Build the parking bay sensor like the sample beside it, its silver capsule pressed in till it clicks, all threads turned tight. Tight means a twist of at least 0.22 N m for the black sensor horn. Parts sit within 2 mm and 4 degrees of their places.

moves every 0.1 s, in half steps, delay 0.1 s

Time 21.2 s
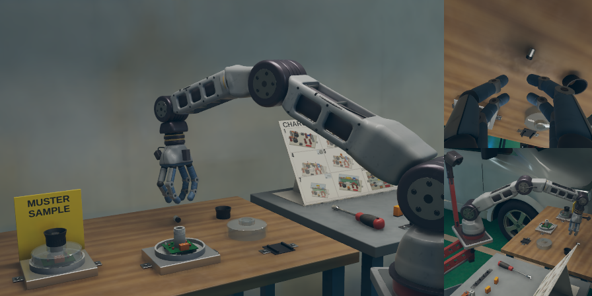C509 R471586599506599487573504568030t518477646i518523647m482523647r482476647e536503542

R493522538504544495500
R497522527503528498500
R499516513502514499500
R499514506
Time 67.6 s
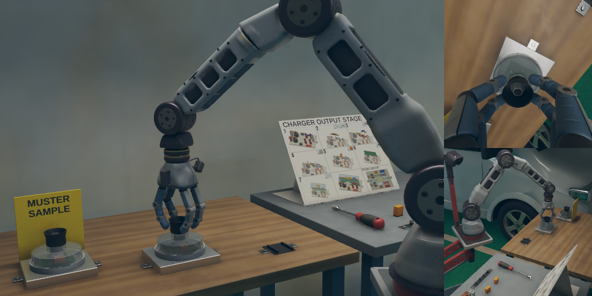C509 R477584535500600500581500442035t518474646i518525646m482525647r482474647e548467504

R500500500500528500500i500495500m500495500r500505500
R500500500500552500500i500499500m500498499r500501499
R500500500500582500500t500505498i500491497m500489496r500510496
R500500500500604500500t500511496i500484494m500482493r500517494
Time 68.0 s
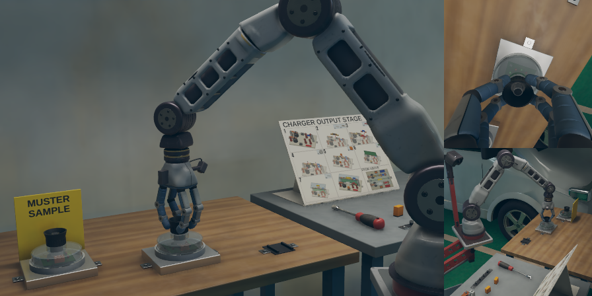C509 R477584535500600500568500427023t518480646i518520647m482521647r482479647e548467504

R500500500500614500500t500511496i500483494m500481493r500518494
R500500500500614500500t500512496i500483493m500480493r500520493
R500500503501616502500t500513495i500481492m500478491r500521492
R500500503501616502500t500514494i500478491m500476490r500523490
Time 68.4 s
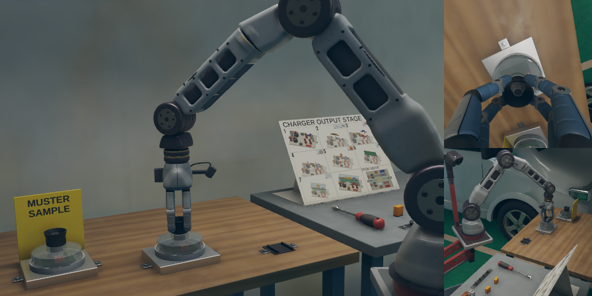C509 R477585535500600500498500400019t519483646i518517646m482519646r482481646e548467504

R500498500500616500500i500478490
R498498501500616500500
R500500503500616500500
R500498503500616500500
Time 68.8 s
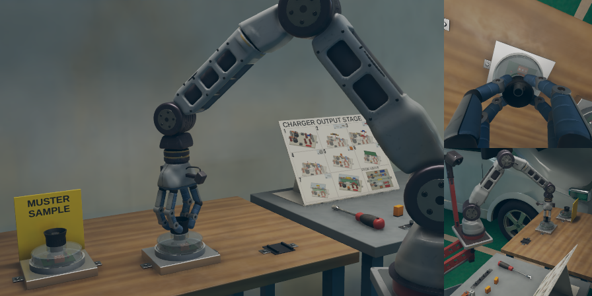C509 R476585535500600500425500434018t519484645i518517646m482518646r482482646e547467504

R501498502500616500500
R501498502503616500500
R501498502503616500500
R501498502500616500500
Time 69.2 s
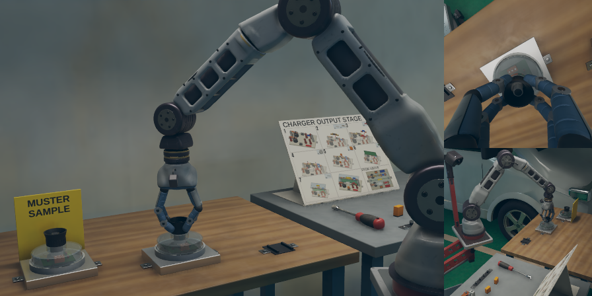C509 R476585534500600500401500511018t519484645i518517646m482518646r482482646e547467504

R501498502500616500500
R502498503500616500500
R502498503500616500500
R502498503500616500500
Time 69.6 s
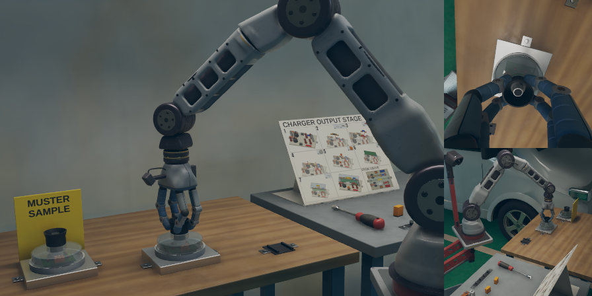C509 R476585535500600500441500581018t519483645i518517646m482518646r482482646e547467504

R501498502500616500500
R501498502503616500500
R501498502503616500500
R501498502500616500500
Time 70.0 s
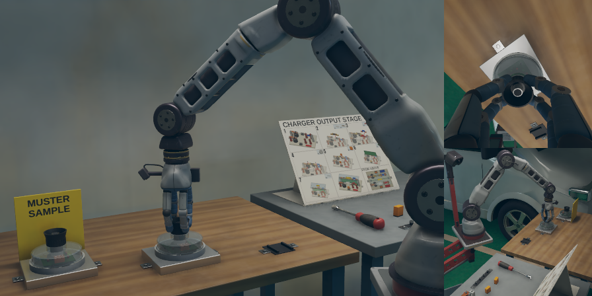C509 R476585535500600500509500600018t519483645i518517645m482518646r482482646e547467504

R501498502500616500500
R501498502500616500500
R501498502501616502500
R501498502503612500500
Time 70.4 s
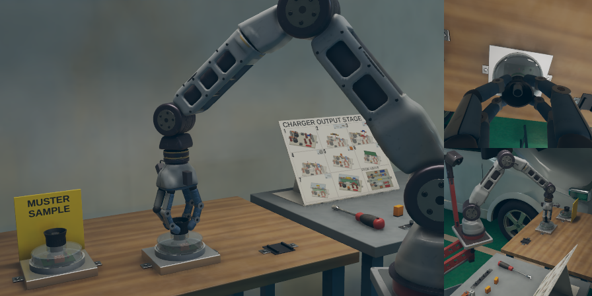C509 R476585535500600500585500552017t519483645i518517645m482518646r482482646e547468504

R501498502502596499500
R501498502500572500500
R501498502500540500500
hold
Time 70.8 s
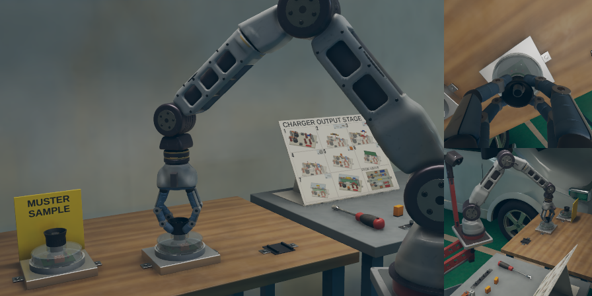C509 R476585535500600500599500487017t519483645i518517645m482518646r482482646e547467504

Rt499514494i501479491m501477490r501522491
R501498502500500500500
R500500500i501479491m501477490r501522491
Ri501479491m501477490r501522491
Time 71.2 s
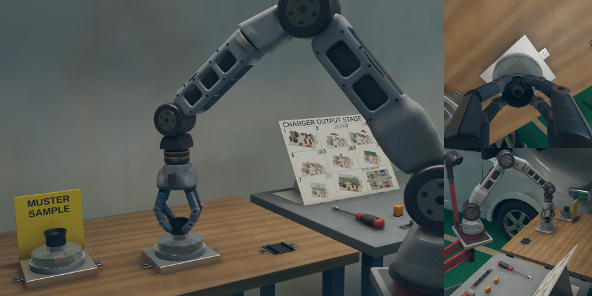C509 R476585535500600500598500480017t519483645i518517645m482518646r482482646e547467504

Ri501479491m501477490r501522491
Ri501479491m501477490r501522491
Rt499512495i501482493m501481492r501519493
Rt499505498i501492497m501492497r501508497
R501498502502498499500t500499500i500500501m500500501r500500501
Ri500501500m500501500r500499500
R501500502500494500500
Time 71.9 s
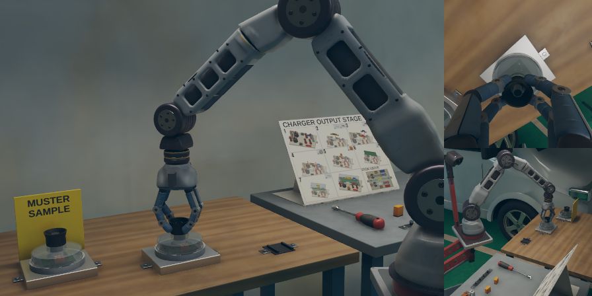C509 R476585535500600500598500481021t519482646i518518646m482519647r482480647e547467504

R500500500500476500500t500500499i500500499m500501499r500500499
R500500500500452500500t500498499i500502499m500502499r500499499
R500500500500422500500t500493500i500507500m500507500r500495500
R500500500500396500500t499491501i500509500m500508500r500493500
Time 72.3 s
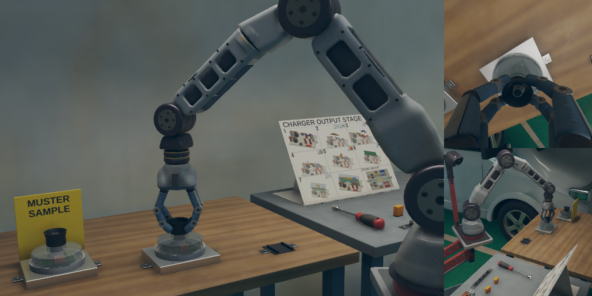C509 R476585535500600500600500504024t519480645i518520646m482521646r482478646e547467504

R500500500500384500500i500506500
R500500500499380498500t499497501i500503501m500503501r500498501
R500500500499380498500
R500500500500380500500m500499500r500501500
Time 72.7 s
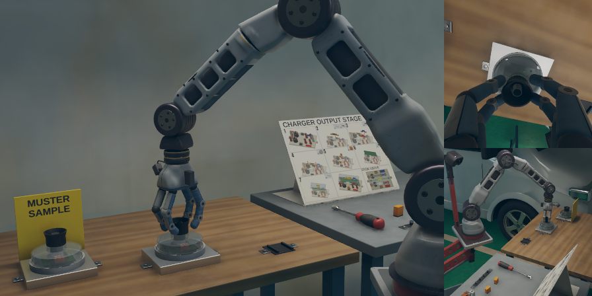C509 R477585535501600500564500576039t518472646i518527646m482528647r482472647e547467504

R500500500500380500500
R500500500500380500500
R500500500499382498500
R500498500499382498500
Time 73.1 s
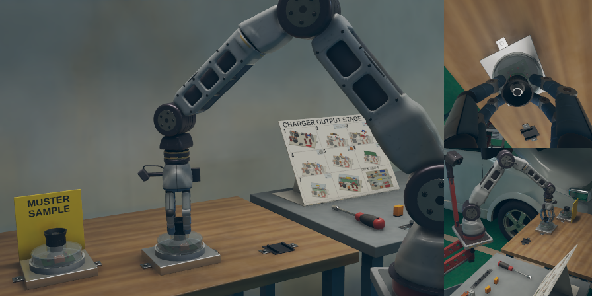C509 R477585535500600500484500599039t518473647i518527647m482527646r482473646e547467504

R500500500500380500500
R500500500498382501500
R500500500500398500500
R500500500500420500500
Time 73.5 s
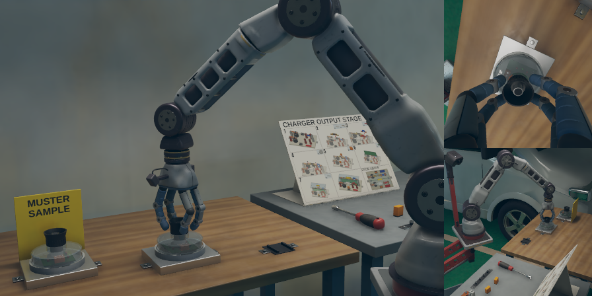C509 R477585535500600500416500555039t518473647i518527647m482527646r482473646e547467504

R500500500500452500500
R501500502499480498500
R500500500
hold
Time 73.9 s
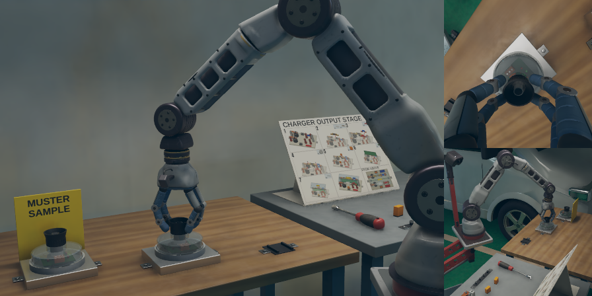C509 R477585535501600500404501527039t518473647i518527647m482527646r482473646e547467504

Rt500501500i500498500
Rt500504500i500495500m500496500r500504500
R500500500500502500500t500508500i500495500m500493500r500507500
R500500500500504500500t500510500i500495500m500490500r500510500
R500500500500504500500t500505500i500495500m500496500r500504500
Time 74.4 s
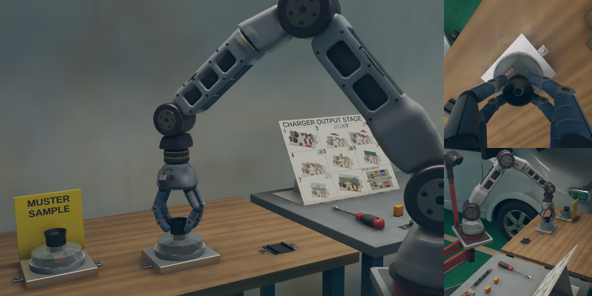C509 R477585535501600500404501528034t518475646i518524647m482525646r482475646e547467504

R500500500500520500500t500499500i500494500m500495500r500504500
R500500500501540502500t500506498i500491498m500493498r500506498
R500500500501566502500t500513495i500483494m500483494r500515494
R500500500500586500500t500520492i500476489m500477489r500523489
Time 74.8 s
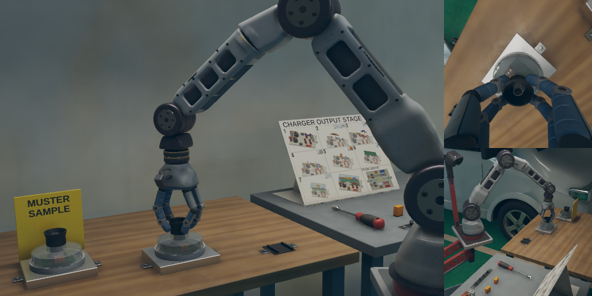C509 R476585535500600500409500542026t518479647i518520647m482520647r482481647e547467504

R500500500500598500500r500522490
R500500500500600500500m500479491
R500498500500600500500r500521491
R501498502500598500500
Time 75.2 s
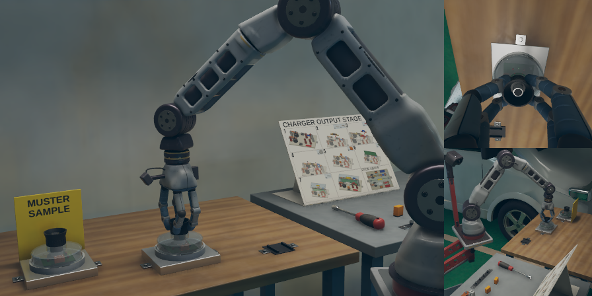C509 R477585535500600500454500589021t519482646i518519646m482517645r482483645e547467504

R500498503503586500500
R498498501502568499500
R498498501500558500500
R500498503501554502500
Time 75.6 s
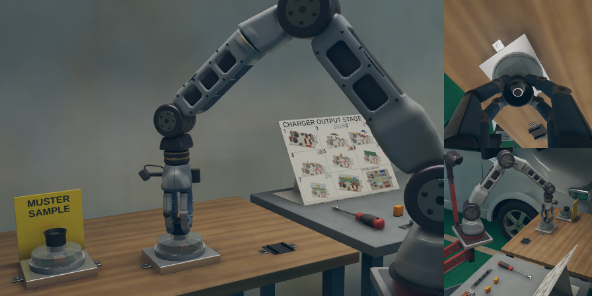C509 R477586535501600500513500599021t519482646i518518646m482517645r482483645e547468504

R500498503501554502500
R500498503500554500500
R500498503500556500500
R500498503500556500500
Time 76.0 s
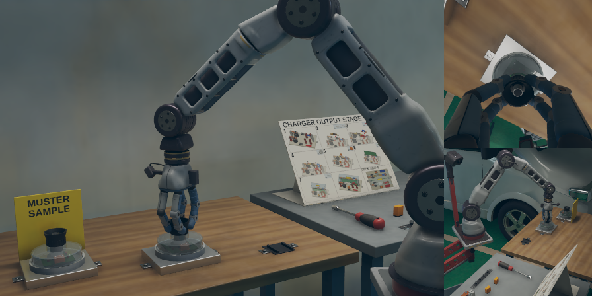C509 R477586535500600500545500589021t519482646i518518646m482517645r482483645e547467504

R500498503500556500500
R500500500500494500500
hold
hold
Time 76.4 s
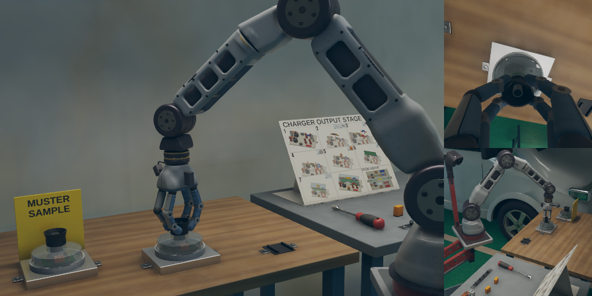C509 R477586535500600499569500572019t519483646i518518646m482516645r482483645e547468504

hold
hold
R501500502500504500500
R501500502500510500500
R500500500500512500500
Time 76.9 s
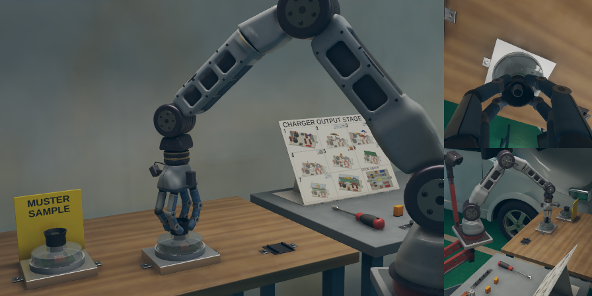C509 R477586535501600499565500576019t520483646i518518646m482516645r482483645e547468504

R500500500500512500500
R500500500500512500500
R500500500501514502500
R501500502501514502500
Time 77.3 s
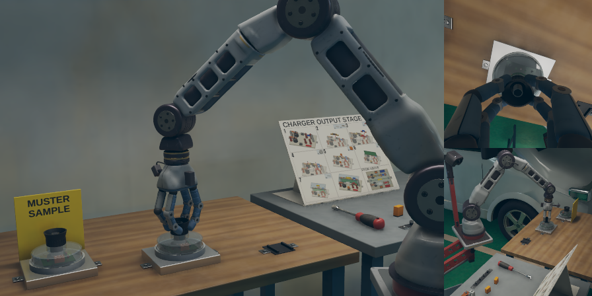C509 R477586535501600499571500571019t519483646i518518646m482516645r482483645e547468504

R501500502500514500500i501479491m501481492r501521492
R500500500500514500500i501479491m501481492r501521492
R500500500500514500500i501479491m501481492r501521492
Ri501479490m501480491r501520491
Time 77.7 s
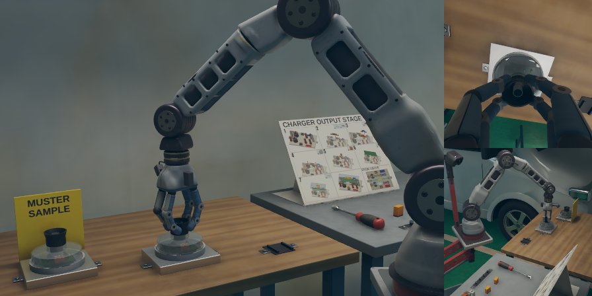C509 R476586534500600500577500564019t519482646i518518646m482516645r482483645e547468504

Ri501479490m501480491r501520491
Ri501479490m501480491r501520491
Ri502479491m502480491r502520491
Ri502479491m502480491r502520491
R501500502500506500500i502479491m502480491r502520491
R501500502500510500500i502479491m502480491r502520491
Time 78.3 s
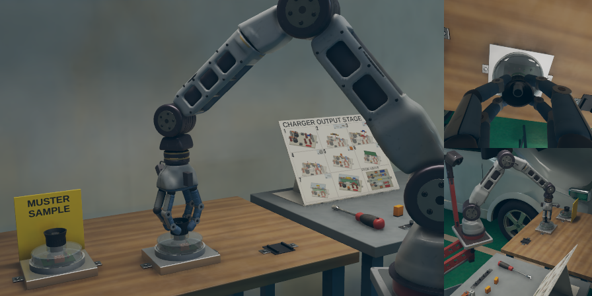C509 R476586534500600500579500562019t519482646i518518646m482517645r482483645e547468504

R501500502500510500500i502479491m502480491r502520491
R501500502500510500500i502479491m502480491r502520491
Ri502479491m502480491r502520491
Ri502479491m502480491r502520491
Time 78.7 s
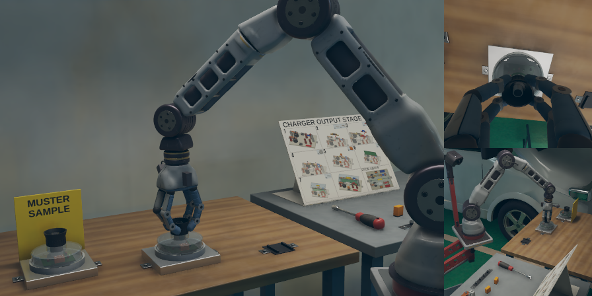C509 R476586534500600499582500557019t519482646i518518646m482517645r482483645e547468504

Ri502479491m502480491r502520491
Ri502479491m502480491r502520491
Rt499512495i502484494m502485494r502515494
Rt500504498i501494498m501495498r501505498
Rt500499500i500501500m500500501r500499500
Rm500501500
Ri500501500
R498500501t500500499i500501500m500501500r500500499
R498496501t500498500i500503500m500503500r500498500
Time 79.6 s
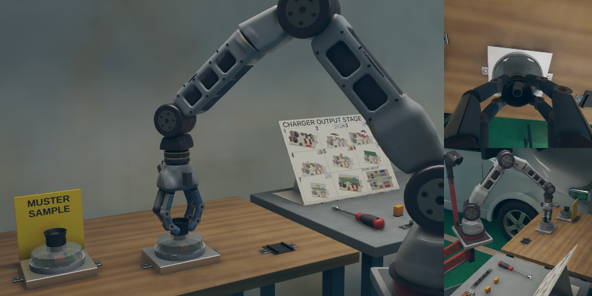C509 R477586535500600499582500557024t519479646i518519646m482519646r482481646e547468504

R500482500t500494500i500508500m500508500r500493500
R500462500t499488500i500513500m500514500r500488500
R506438498t499486500i500513500m500518500r500483500
R512422496t499484500i500512500m500515500r500481500
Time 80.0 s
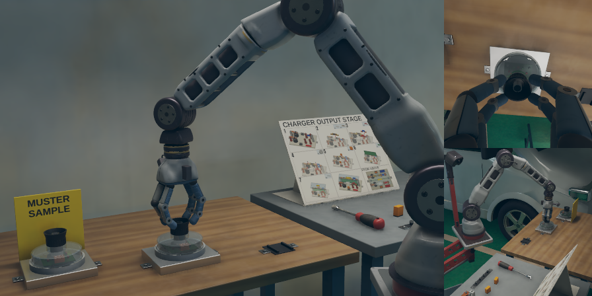C509 R477580535500600499583500556042t519471646i518528646m482528646r482472646e549466504

R523416491i500511500m500511500r500487500
R529422486t500491500i500511500m500509500r500491500
R532434486t500492500i500512500m500510500r500493500
R529448489t500490500i500512500m500511500r500491500
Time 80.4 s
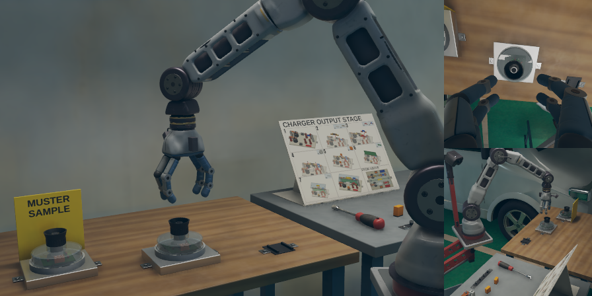C509 R481564532500600500583500556069t518457646i518542646m482542646r482456646e558460499

R521464492t500489500i500512500m500512500r500489500
R512474493t500489500i500512500m500512500r500488500
R508484497t500489500i500512500m500512500r500488500
R506490498t500489500i500512500m500512500r500488500
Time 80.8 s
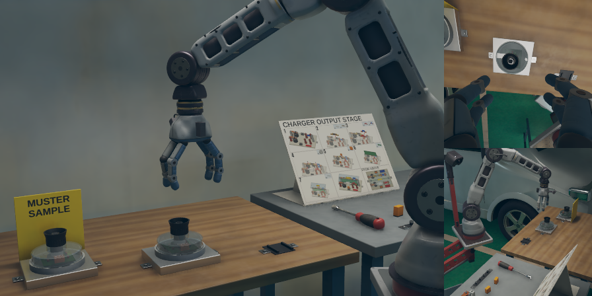C509 R485556531500600499583500556096t518443646i518556647m482556646r482444646e565456497

R502496499t500488500i500512500m500512500r500488500
R500498500t500490500i500512500m500511500r500488500
Rt500492500i500509500m500508500r500491500
hold
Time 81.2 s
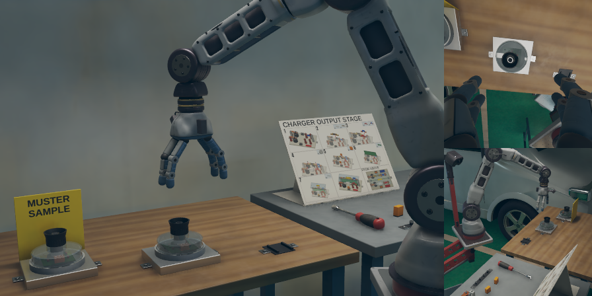C509 R486556531500600499583500556126t518429646i518571646m482571646r482429646e566456496

hold
hold
hold
hold
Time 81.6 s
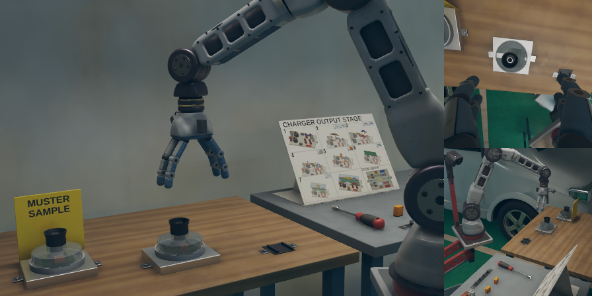C509 R486556531500600499583500556126t518426646i518574647m482574646r482426646e566456496

hold
hold
hold
hold
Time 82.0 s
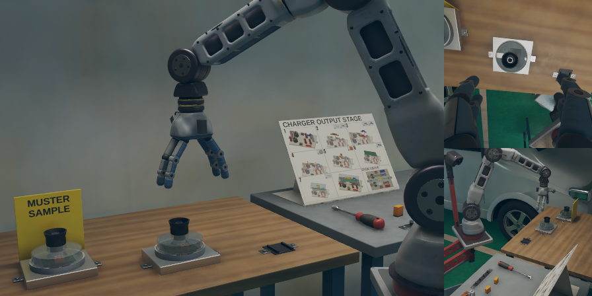C509 R486556531500600499583500556126t518426646i518574647m482574646r482426646e566456496

hold
hold
hold
hold
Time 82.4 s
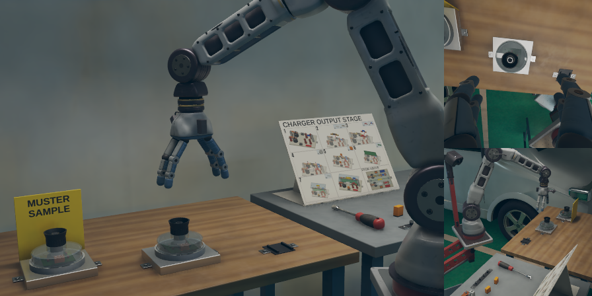C509 R486556531500600499583500556126t518426646i518574647m482574646r482426646e566456496

done
